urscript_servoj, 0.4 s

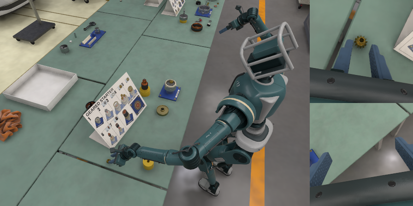R joints 80 73 -30 119 -102 108 43, 421 -384 424, 66 -10 -74, -16 -99 -1, 110. L joints 38 80 -59 67 -111 27 31, 488 700 51, 60 35 -72, 51 -86 1, 30. Torso joints 386. Base. Camera -52 955 1171, 42 -50 -75, -77 -64 0
servoj([1.3981, 1.2756, -0.5183, 2.0705, -1.7828, 1.8900, 0.7492]) # right
rq_move(0) # right
servoj([0.6567, 1.3998, -1.0212, 1.1640, -1.9338, 0.4666, 0.5351]) # left
rq_move(186) # left
set_torso([0.386])
set_base([0.000, 0.000, 0.0000])

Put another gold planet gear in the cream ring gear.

servoj([0.7117, 1.2611, -1.0012, 0.9561, -1.8483, 0.4704, 0.3379]) # left
set_base([0.000, 0.000, -0.0002])
